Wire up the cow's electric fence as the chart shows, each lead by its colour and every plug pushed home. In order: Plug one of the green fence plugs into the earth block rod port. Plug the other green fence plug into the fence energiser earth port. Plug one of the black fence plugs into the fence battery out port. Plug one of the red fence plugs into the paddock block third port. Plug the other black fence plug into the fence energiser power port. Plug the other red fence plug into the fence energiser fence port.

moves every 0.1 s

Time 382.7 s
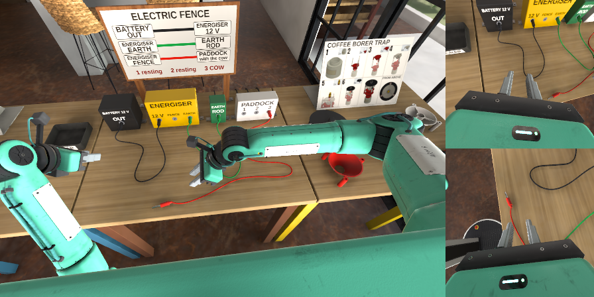C553 R472645326440580495492500600029e596589326 L400622336515579560597500476028e422650250

R458521484500482499500
R462524485500483500500e455509510
R472523488500489500500
R482517493500495500500 L501499499
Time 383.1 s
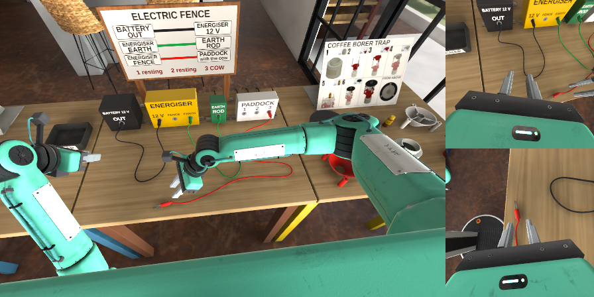C553 R455656319444581481469501595029e578594330 L400623336515579560597500476028e422650250

R492510496
hold
R501499499
hold
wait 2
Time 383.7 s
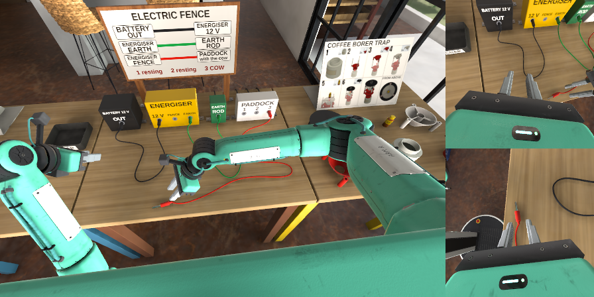C553 R454658319444581481468501595029e575596330 L400622336515579560597500476028e422650250

R502499500 L501499499
R503499500 L502499499
R502499499
hold
hold
